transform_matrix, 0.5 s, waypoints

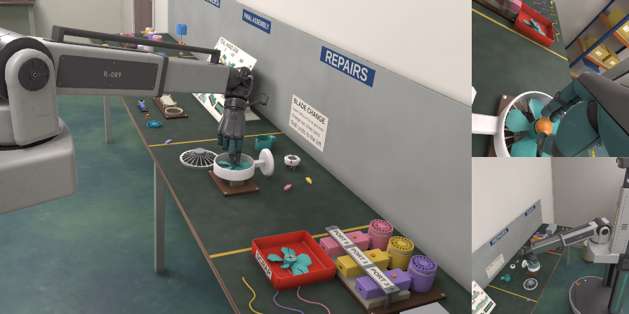R 661 89 89, 0 0 -100, -68 -74 0, 22, tips 14 28 122, 24 64 123, 7 65 123, -8 29 64, -17 31 56. Base. Camera -156 -884 712, 58 69 -44, 78 -62 7
matrix: 0.736 -0.677 -0.003 0.661 -0.677 -0.736 0.002 0.089 -0.004 0.000 -1.000 0.089; gripper: 0.022; thumb: 0.014 0.028 0.122; index: 0.024 0.064 0.123; middle: 0.007 0.065 0.123; ring: -0.008 0.029 0.064; little: -0.017 0.031 0.056
base: 0.000 0.000 0.000

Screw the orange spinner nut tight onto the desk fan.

matrix: 0.965 0.263 -0.001 0.661 0.263 -0.965 0.001 0.091 -0.001 -0.001 -1.000 0.089; gripper: 0.029; thumb: 0.014 0.025 0.122; index: 0.024 0.069 0.123; middle: 0.007 0.070 0.123; ring: -0.009 0.030 0.074; little: -0.018 0.032 0.067
